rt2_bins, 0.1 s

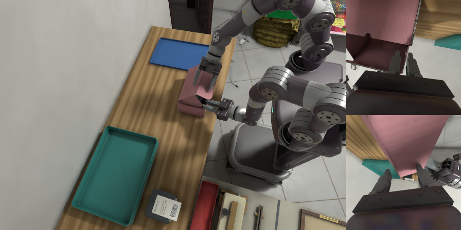R 479 40 213, 19 59 -79, -96 -4 -26, 67. L 439 98 134, 93 -19 -31, 20 98 -1, 20. Base. Camera 357 572 1056, 22 -37 -90, -94 -32 -11

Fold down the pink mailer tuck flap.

0 128 128 128 128 128 128 73 131 137 129 129 133 119 201 128 128 128
